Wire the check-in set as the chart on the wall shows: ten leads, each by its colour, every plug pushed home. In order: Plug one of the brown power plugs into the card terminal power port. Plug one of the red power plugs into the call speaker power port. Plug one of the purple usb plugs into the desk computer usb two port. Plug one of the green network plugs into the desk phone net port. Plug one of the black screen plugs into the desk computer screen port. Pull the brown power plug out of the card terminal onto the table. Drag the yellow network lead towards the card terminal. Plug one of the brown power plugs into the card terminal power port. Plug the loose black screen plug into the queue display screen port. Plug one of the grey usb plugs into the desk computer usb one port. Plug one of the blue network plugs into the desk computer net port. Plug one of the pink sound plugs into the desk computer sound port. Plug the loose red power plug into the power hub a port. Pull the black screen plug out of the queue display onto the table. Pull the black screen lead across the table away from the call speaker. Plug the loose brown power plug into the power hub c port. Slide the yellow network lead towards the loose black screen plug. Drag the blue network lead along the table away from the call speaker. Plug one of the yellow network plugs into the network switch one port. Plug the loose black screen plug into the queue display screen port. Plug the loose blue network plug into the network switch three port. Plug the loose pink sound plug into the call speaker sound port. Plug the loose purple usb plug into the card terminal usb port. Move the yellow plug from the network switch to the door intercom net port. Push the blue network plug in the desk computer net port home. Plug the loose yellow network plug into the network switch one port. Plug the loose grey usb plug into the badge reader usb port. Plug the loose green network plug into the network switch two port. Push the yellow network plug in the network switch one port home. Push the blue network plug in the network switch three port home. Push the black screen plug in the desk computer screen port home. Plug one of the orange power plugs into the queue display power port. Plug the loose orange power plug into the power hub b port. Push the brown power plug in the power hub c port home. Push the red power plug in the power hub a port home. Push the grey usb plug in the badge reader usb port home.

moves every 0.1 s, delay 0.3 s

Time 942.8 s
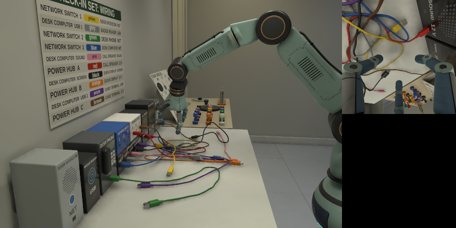C513 R502574529494593536480464591080t500452647i541524646m459524647e579484473

R498515498
R499517497
R499516496
R500513496
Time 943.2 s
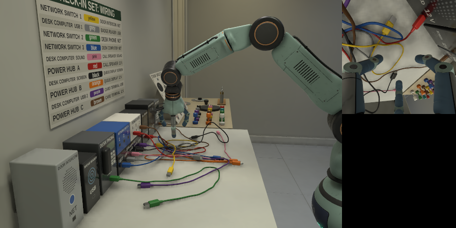C513 R501578528502592539506461592080t500452647i541524646m459524647e574488474

R500509498
R500506499
R500504500
R502501500
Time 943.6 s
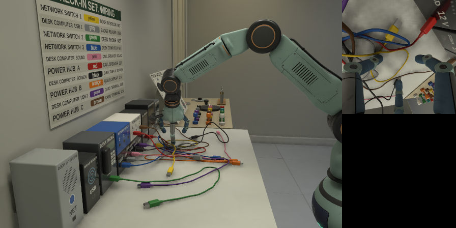C513 R501585527502592539506461592080t500452647i541524646m459524647e573490474

R504501501
R507501501
R508501501
R509501502
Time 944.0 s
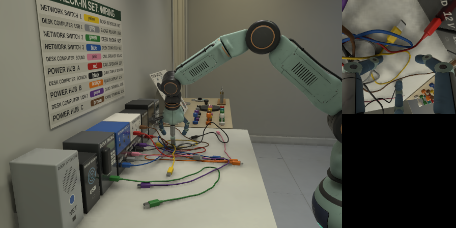C513 R502586527502592539506461592080t500453647i541524646m459524647e573490474

R510501504
R511501505t500498500
R510501505
R508499505
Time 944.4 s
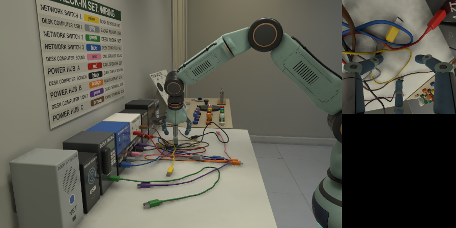C513 R505586527502592539506461592079t500453647i541524646m459524647e575487474

R507499507t500501500
R506500508t500501500
R504500507
R502500504
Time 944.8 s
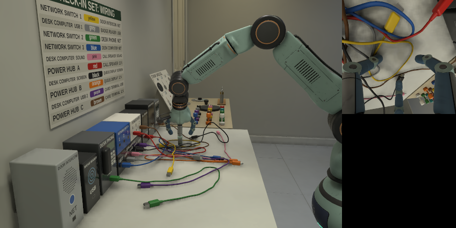C513 R509586530502592539506461592081t500451647i541524646m459524647e577486474

hold
hold
hold
R496498499
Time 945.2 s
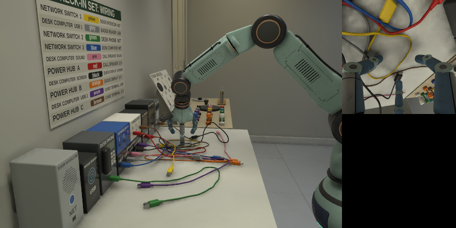C513 R511586532502592539505461592080t500452647i541524646m459524647e578486475

R492496497
R487496495
R484496492
R486497491
R490499491
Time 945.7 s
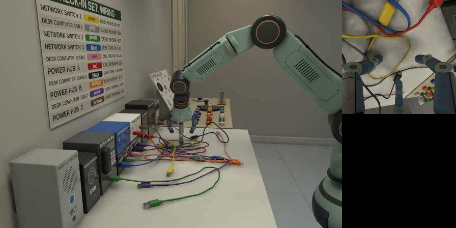C513 R508585531502592539506461592080t500452647i541524646m459524647e576487475

R494502493
R497504496
R499504498
R500504499
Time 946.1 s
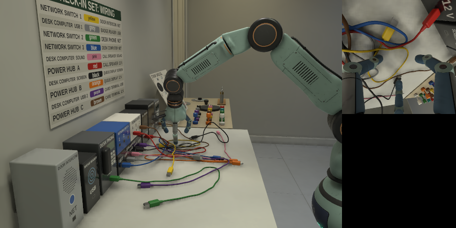C513 R503584527502592539506461592080t500452647i541524646m459524647e574489474

hold
R500502500
hold
Rt500499500
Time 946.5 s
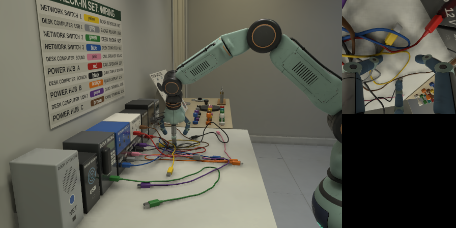C513 R502586527502592539506461592080t500452646i541524646m459524647e573489474

R500501501
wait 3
R501502500t500499501
R503502500
R505502500t500498501
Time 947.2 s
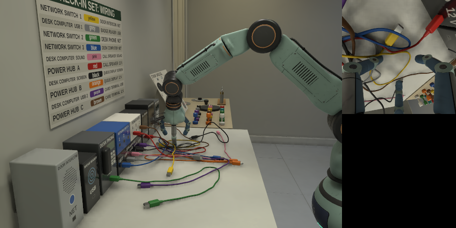C513 R502586527502592538506461592080t500452646i541524646m459524647e573489474

R507501500
R508501500
R510502500t500497500
R510502500t500496500
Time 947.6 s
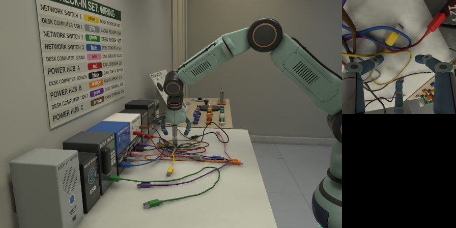C513 R504586526502592538506462592079t500453647i541524646m459524647e574488474

R510502500
R510501500
R509502500
R507502501
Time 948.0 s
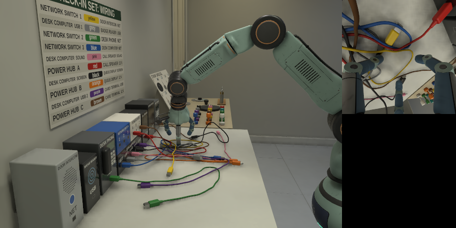C513 R508586526502592538506462592080t500453647i541524646m459524647e577486473

R505502501
R503502500
R502502500
hold
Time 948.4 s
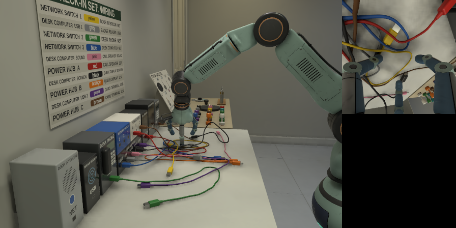C513 R510586526502592538506462592080t500452647i541524646m459524647e578484473

hold
R504502501
R506502501
R507502502
R507502503502500499500
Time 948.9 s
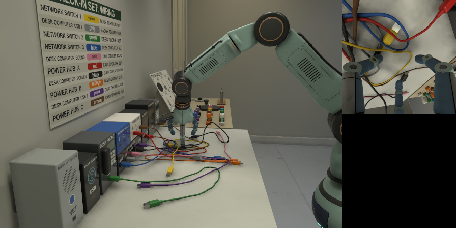C513 R511586526502592538506462592080t500452647i541524646m459524647e579484473

R507501503503500499500
R506501504t500499500
R506502505502499499500
R505502505503499499500
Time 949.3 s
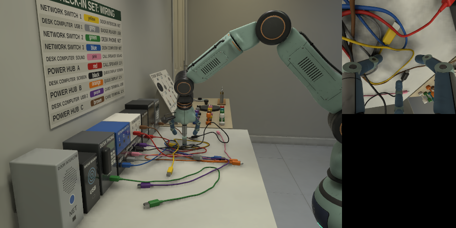C513 R513586527502592539506461592081t500451647i541524646m459524647e580483472

R504501506503500499500t500501500
R504501506503500499500
R503502507
R502502507503500499500
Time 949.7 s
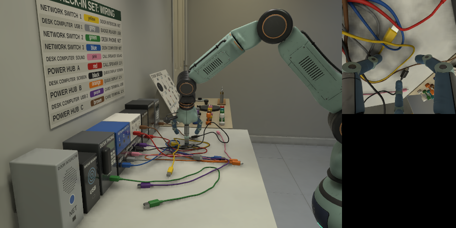C513 R515585529502591541506458591081t500450646i541524646m459524647e581482473

R501501507t500501501
R501501507503500500500
R500502509t500502501
R498502511503500500500
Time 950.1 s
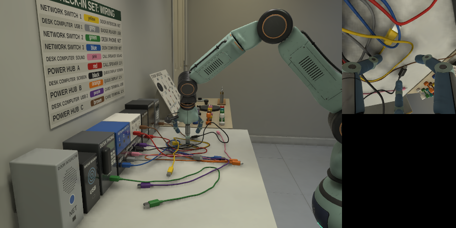C513 R516585531503590544506456590081t500451646i541524646m459524647e581482473

R497502512503500499500
R497501512
R497502512502500500500
R496502512t500499500
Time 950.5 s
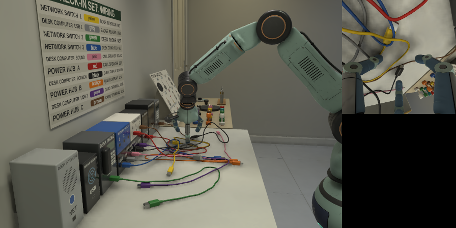C513 R516585535503589546506454589080t500453647i541524646m459524647e580483474

R496501512
R496502512
R496502512
R496502513t500499500
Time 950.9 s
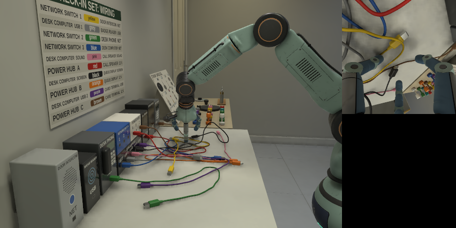C513 R514585540503588547506453588079t500453647i541524646m459524647e579485476

R496502513
R497502512
R498502507
hold
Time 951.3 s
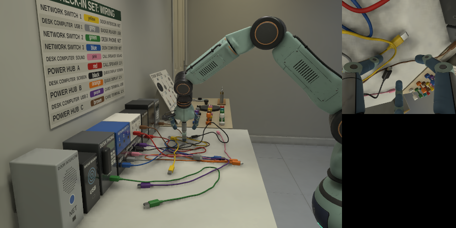C513 R513585545503588547506453588080t500452647i541524646m459524647e577487479

hold
hold
hold
R498499501501497500500
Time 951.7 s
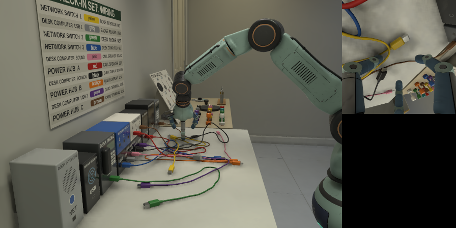C513 R512585546503588547505453588080t500452647i541524646m459524647e577488479

R495495500501494500500
R490490498501493500500
R485487496501493500500
R479491496500493500500
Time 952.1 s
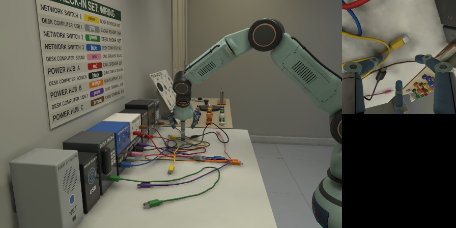C513 R511584547501588547501453588080t500452647i541524646m459524647e577487479

R474496496500493500500
R476502498500493500500
R482506499500494500500
R490509499500496501500
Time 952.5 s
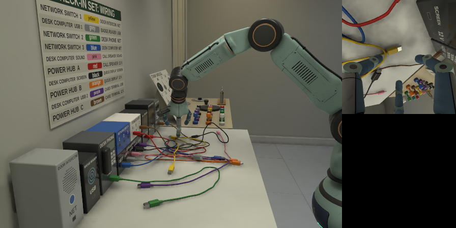C513 R502580545496588548492452587080t500451647i541524646m459524647e575489479

R497511499
R503508499
R508504498
R513501497500500500500
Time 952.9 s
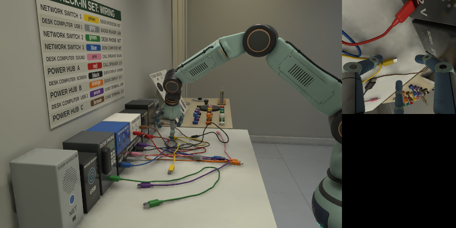C513 R497584544493588547487452587080t500451647i541524646m459524647e572492479

R516500496
R517499496
R517500496
R513500496
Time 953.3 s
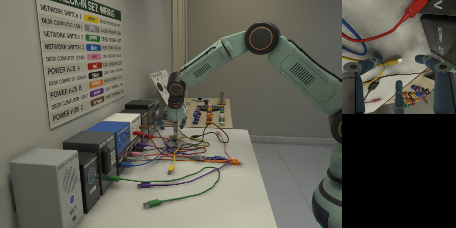C513 R502585543493588547487452587080t500451647i541524646m459524647e575489478

R508500497
R502497500
R497494502
R495488503
